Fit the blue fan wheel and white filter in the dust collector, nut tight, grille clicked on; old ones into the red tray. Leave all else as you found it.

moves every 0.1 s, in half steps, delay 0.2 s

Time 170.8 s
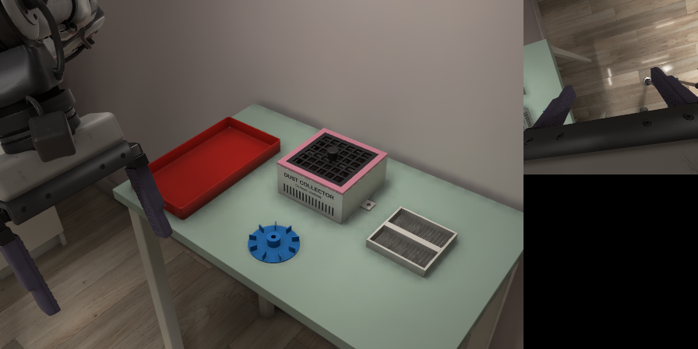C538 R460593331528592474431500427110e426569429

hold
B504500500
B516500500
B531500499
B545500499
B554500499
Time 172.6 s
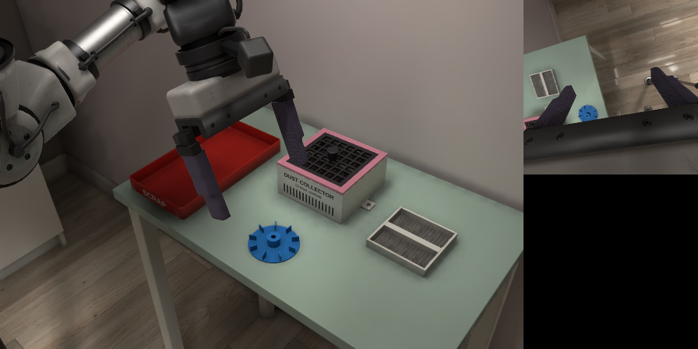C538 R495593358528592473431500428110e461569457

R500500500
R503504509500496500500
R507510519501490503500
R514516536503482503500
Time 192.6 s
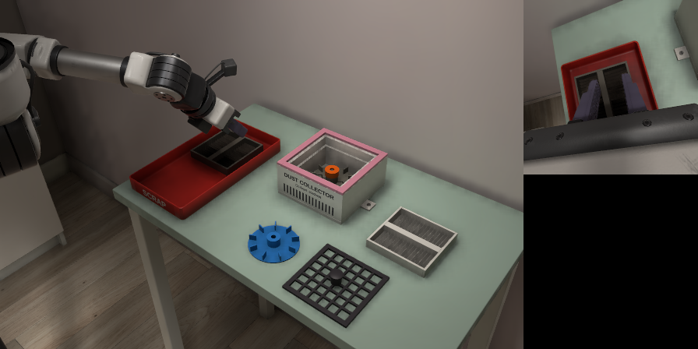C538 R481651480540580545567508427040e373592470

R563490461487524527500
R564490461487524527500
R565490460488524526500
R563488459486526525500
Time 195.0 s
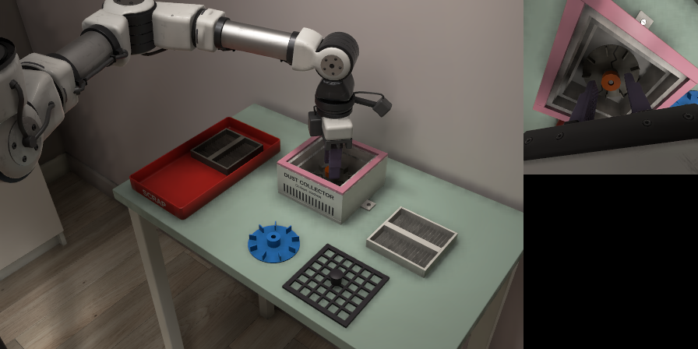C538 R524661453500600500506500400040e437591473

hold
R500500500500500500460
hold
hold
hold
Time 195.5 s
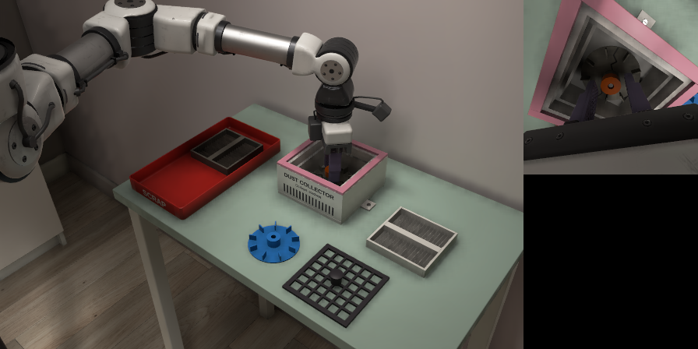C538 R524662453500600500506500400040e437591473

hold
hold
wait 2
R500500500500480500500
R500500500500456500500
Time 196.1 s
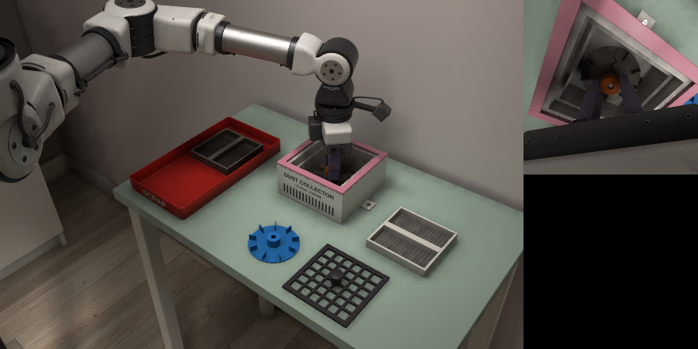C538 R524662453500600500506500400026e437591473

R500500500500430500500
R500500500500412500500
R500500500502404501500
R500500500502402501500
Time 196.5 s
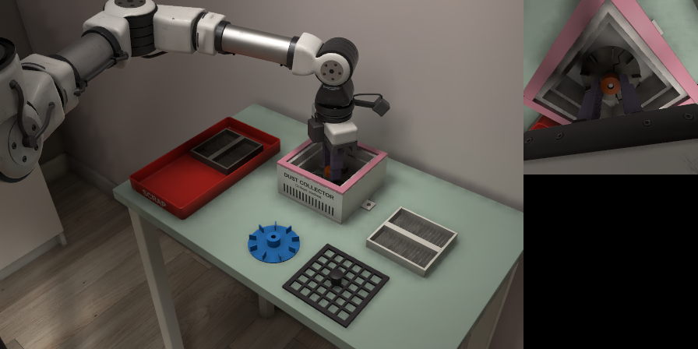C538 R524662453500600500542500409026e437591473

R499500502500402500500e501506503
R499500502500402500500
R499500502502402501500
R500500500502402501500
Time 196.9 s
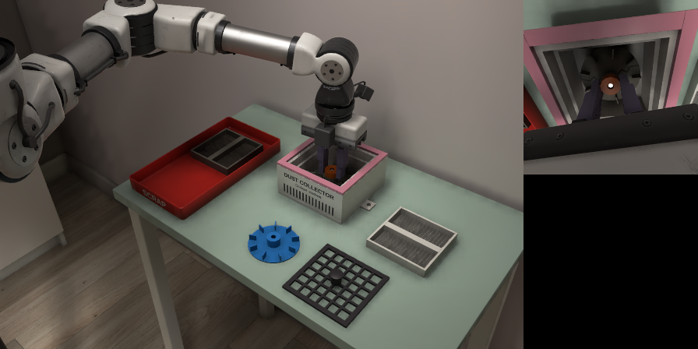C538 R524662453500600500591500459026e437592473

R500500500500402500500
R499500502500404500500
R499500502502404501500
R499500502502406501500
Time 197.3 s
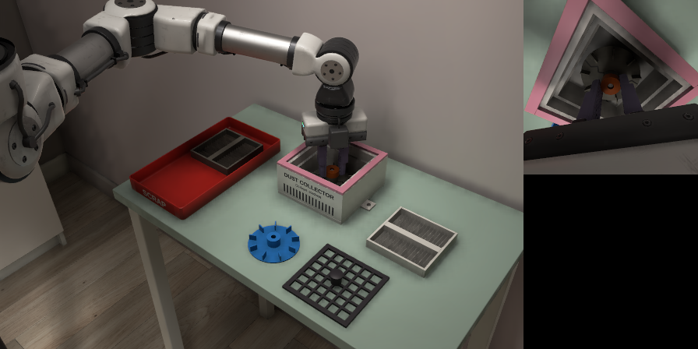C538 R525662453500600500595500530026e437591473

R499500502500422500500
R499500502500444500500e499504502
R499500502500468500500
hold
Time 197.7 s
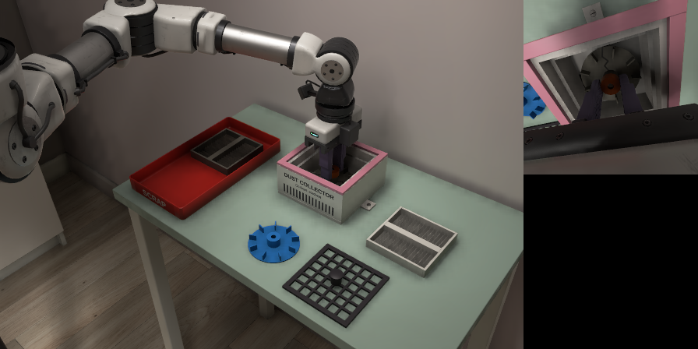C538 R525662453500600500561500579026e437591473

hold
hold
R500500500500502500510
R499500502500502500509
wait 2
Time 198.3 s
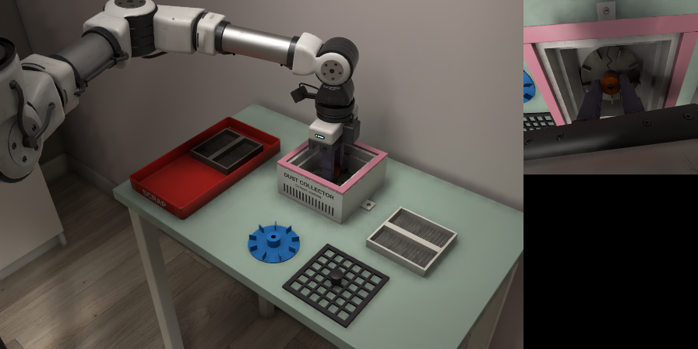C538 R525662453500600500553500585026e437591473

hold
hold
R501500498
hold
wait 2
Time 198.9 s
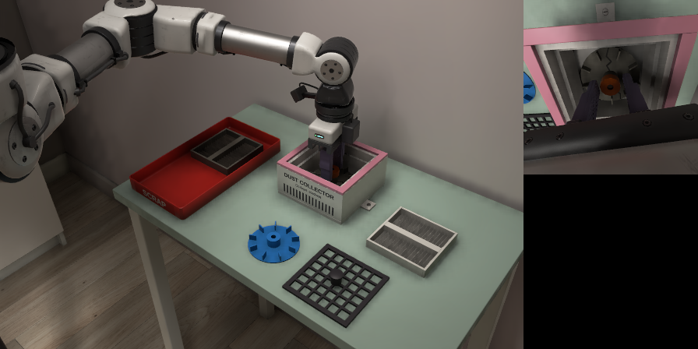C538 R524662453500600500554500584035e437591473

R500500500500522500500
R500500500500548500500
R500500500500578500500
R500500500500600500500
R500500500500610500500
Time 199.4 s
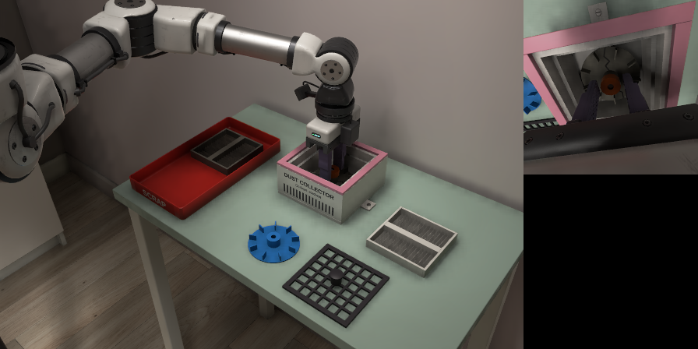C538 R524662453500600500572500569035e437591473

R500500500500610500500
R500500500500610500500
R500500500500612500500e499504502
R500500500500612500500
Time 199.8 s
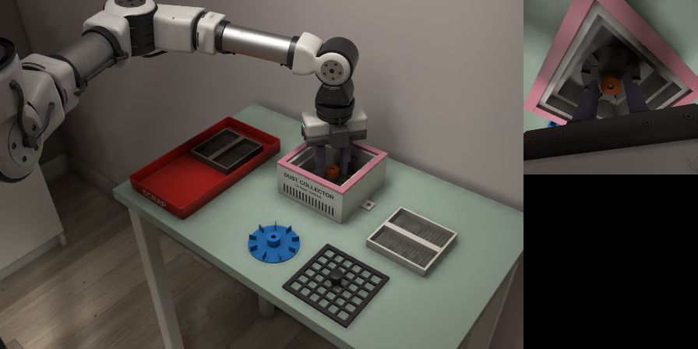C538 R525662453500600500600500497035e437591473

R500500500500612500500
R500498500500612500500
R500500500500612500500
R500500500500612500500
